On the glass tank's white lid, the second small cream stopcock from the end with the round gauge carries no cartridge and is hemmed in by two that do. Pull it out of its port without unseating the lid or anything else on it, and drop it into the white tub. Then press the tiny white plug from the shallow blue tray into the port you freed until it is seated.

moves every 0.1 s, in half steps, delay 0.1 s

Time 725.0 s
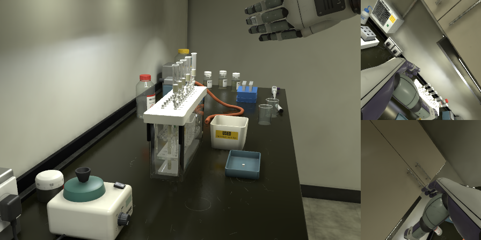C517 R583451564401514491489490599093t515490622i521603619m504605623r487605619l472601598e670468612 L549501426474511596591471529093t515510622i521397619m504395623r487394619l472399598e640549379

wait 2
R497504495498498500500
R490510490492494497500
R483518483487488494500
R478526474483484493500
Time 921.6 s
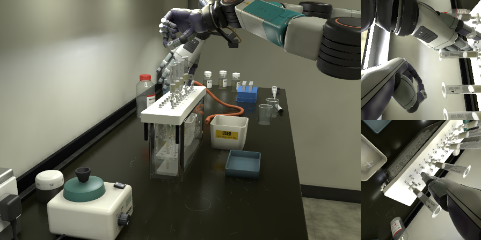C517 R508551547480562576449560438027t555604574i527641592m505651596r482641593l460621580e605510547 L493528505423560477547528416000t518459603i520447602m507466578r492470571l482469563e582519426

R508500499498508500500
R508500501498508500500
hold
hold
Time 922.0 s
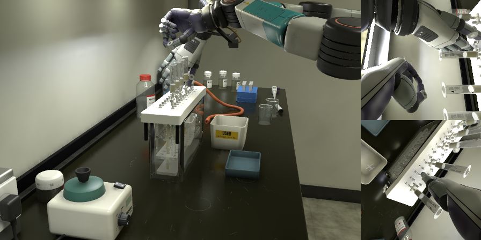C517 R510551547485562577445559441027t555604574i527641592m505651596r482641593l460621580e605510547 L493528505423560477547528416000t518459603i520447602m507466578r492470571l482469563e582519426

hold
hold
hold
R502498500 L502498500
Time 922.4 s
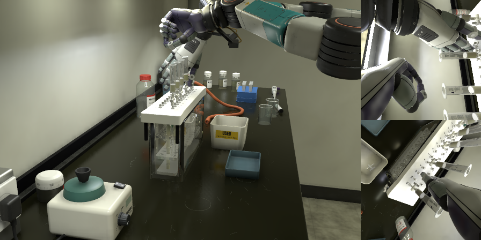C517 R510551547485562577445559441027t555604574i527641592m505651596r482641593l460621580e605510547 L493527506423560477546528416000t518459603i520447602m507466578r492470571l482469563e582519427

R500498498 L500500498
L500500498
Le501490496
hold
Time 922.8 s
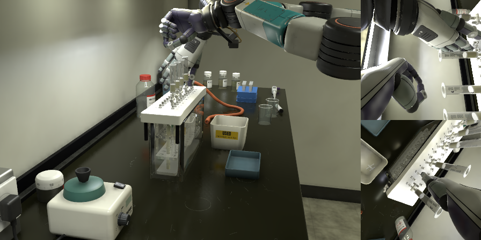C517 R510551547485562577445559441027t555604574i527641592m505651596r482641593l460621580e605510547 L493528505423560477547528416000t518459603i520447602m507466578r492470571l482469563e582519426

R502498500500502500500
R504498501500508502500 L502498502
R506500499500512502500
R510500500500514500500
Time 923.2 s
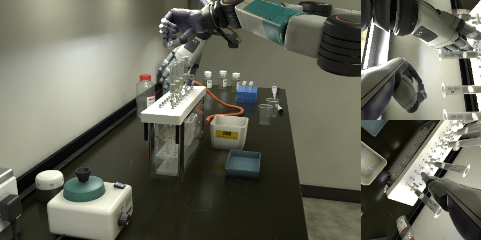C517 R511551547487562577442559443027t555604574i527641592m505651596r482641593l460621580e605510547 L493528505423560477547528416000t518459603i520447602m507466578r492470571l482469563e582518426

R510500500498516500500
R511498498498514500500e501492496
R509498498500508500500e500492502
R509500498e501496504 Le500502500
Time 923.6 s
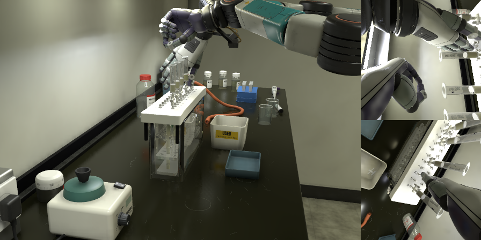C517 R513551547495563577437558449027t555604574i527641592m505651596r482641593l460621580e605510546 L493527505423560477546528416000t518459603i520447602m507466578r492470571l482469563e582517426

R506502499
R504498499
R506496499
R506498499
